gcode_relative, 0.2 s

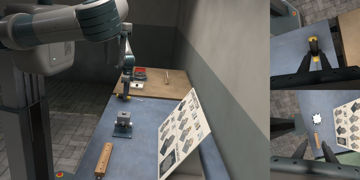R 400 -27 405, -1 -2 -100, 99 -17 0, 56. L 305 458 32, -2 0 -100, -5 100 0, 31. Base. Camera 743 -910 660, -25 90 -37, 96 29 6

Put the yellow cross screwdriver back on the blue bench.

T2 G91 G1 X0.4 Y0.2 Z-7.5 A-0.5 B-0.5 C0.0 S21.3
